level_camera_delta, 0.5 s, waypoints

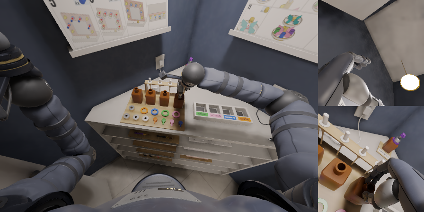R 110 412 410, 0 100 0, 13 0 99, 18, tips 15 29 124, 23 61 125, 6 63 125, -10 40 64, -21 39 58. L -232 -42 208, 62 -70 35, 67 71 23, 96, tips 15 12 123, 21 -106 124, 4 -106 125, -13 -107 122, -28 -104 102. Camera 1393, 0 78 62, 100 0 0

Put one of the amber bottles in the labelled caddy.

R501492499500500500485t501509498i499497499m500494498r500500494l500501495 L500500500
